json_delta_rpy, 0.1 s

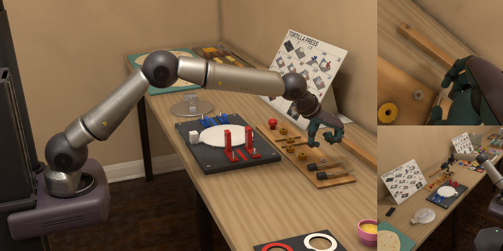R 783 -111 64, 0 0 -100, 100 0 0, 18, tips 17 23 107, 17 70 108, 6 43 74, -10 40 66, -21 39 59. Base. Camera 119 -1224 682, 21 90 -39, 96 -26 -7

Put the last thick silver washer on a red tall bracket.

{"arm": {"position": {"x": 2.8, "y": 4.3, "z": -10.0}}}
